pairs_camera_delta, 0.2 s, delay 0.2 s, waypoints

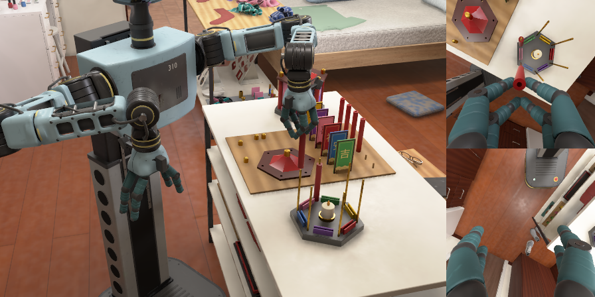R -157 109 1117, 1 86 52, 68 -39 63, 112, tips 19 -66 131, 19 66 131, -19 66 131, -19 -66 131. L 206 -47 1371, 8 83 56, 67 37 -64, 11, tips 19 12 130, 19 -15 130, -19 -5 131, -19 5 130. Base. Camera 979, -1 -86 -51

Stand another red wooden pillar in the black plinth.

R: position x=+0 y=+0 z=+0 rotation rx=-0.1 ry=+0.0 rz=+0.0 | L: position x=+0 y=+7 z=+5 grip=-11 thumb thumb_x=+0 thumb_y=-14 thumb_z=-6 index index_x=+0 index_y=+22 index_z=-11 middle middle_x=+0 middle_y=+22 middle_z=-13 ring ring_x=+0 ring_y=-21 ring_z=-13 | base forward=+0 left=+0 turn_left=-0.1
